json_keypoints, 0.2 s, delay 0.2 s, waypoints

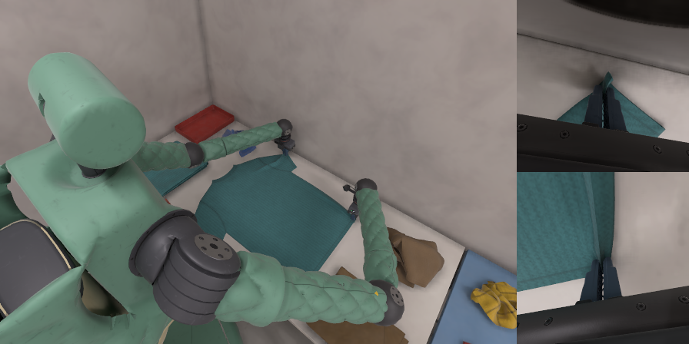R 853 -313 15, 1 0 -100, 100 0 1, 4. L 989 196 19, 18 0 -98, 0 -100 0, 4. Base. Camera -3 -470 1124, 51 45 -73, 66 -75 0
{"right": {"points": [852.3, -312.4, 135.1, 841.3, -312.5, 15.0, 865.2, -312.5, 15.2]}, "left": {"points": [967.5, 195.6, 137.1, 988.8, 183.4, 19.0, 988.7, 207.6, 19.0]}, "base": [0.0, 0.0, 0.000]}

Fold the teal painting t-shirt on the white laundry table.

{"right": {"points": [834.1, -312.1, 154.5, 835.5, -312.0, 34.0, 856.9, -312.1, 36.2]}, "left": {"points": [954.1, 196.1, 197.2, 974.6, 183.7, 78.9, 974.6, 209.1, 79.0]}, "base": [0.4, -0.6, 0.000]}
